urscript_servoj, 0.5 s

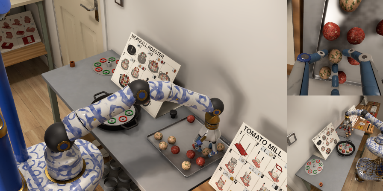R joints 10 64 -23 55 23 66 -107, 641 -205 33, -1 2 -100, 24 97 2, 44, tips 0 -29 147, 26 15 146, -26 15 146. Torso joints 515. Base. Camera -266 -990 1235, 46 65 -61, 81 -58 0
servoj([0.1713, 1.1200, -0.3943, 0.9528, 0.4039, 1.1487, -1.8628])
rq_move(177)
set_thumb([0.000, -0.029, 0.147])
set_index([0.026, 0.015, 0.146])
set_middle([-0.026, 0.015, 0.146])
set_torso([0.515])
set_base([0.000, 0.000, 0.0000])

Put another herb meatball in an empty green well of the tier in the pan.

servoj([0.1726, 1.1293, -0.3907, 0.9554, 0.4050, 1.1345, -1.8634])
rq_move(218)
set_thumb([0.000, -0.023, 0.147])
set_index([0.021, 0.012, 0.145])
set_middle([-0.021, 0.012, 0.146])
